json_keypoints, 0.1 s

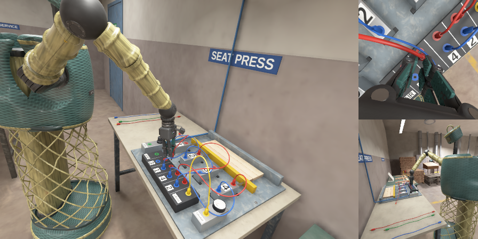R 708 -278 136, 14 -8 -99, -49 -87 0, 14. Base. Camera 688 -1067 649, 6 92 -38, 99 -1 12
{"arm": {"points": [691.8, -268.6, 254.5, 716.4, -263.4, 136.0, 699.7, -292.9, 136.1]}, "base": [0.0, 0.0, 0.000]}

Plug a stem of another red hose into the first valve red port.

{"arm": {"points": [682.9, -267.6, 234.5, 713.1, -272.9, 118.1, 703.3, -290.4, 118.1]}, "base": [0.0, 0.0, -0.001]}
